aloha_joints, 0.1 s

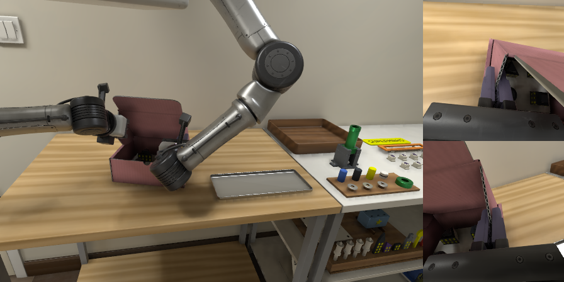R joints -48 12 -46 89 -110 -104 130, -7 -195 933, 69 -72 -2, -72 -69 0, 2. L joints 15 23 -108 115 -46 -65 74, 135 -63 944, 58 -60 -56, -72 -70 0, 3. Torso joints 648. Base. Camera -543 204 1239, 66 -63 -41, -67 -74 5
[0.260, 0.400, -1.882, 2.004, -0.794, -1.135, 1.286, 0.03, -0.830, 0.213, -0.802, 1.561, -1.920, -1.822, 2.274, 0.02, 0.648, 0.000, 0.000, 0.000]

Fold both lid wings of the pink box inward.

[0.260, 0.398, -1.881, 2.006, -0.786, -1.141, 1.280, 0.14, -0.829, 0.212, -0.801, 1.560, -1.920, -1.823, 2.276, 0.00, 0.648, 0.000, 0.000, 0.000]
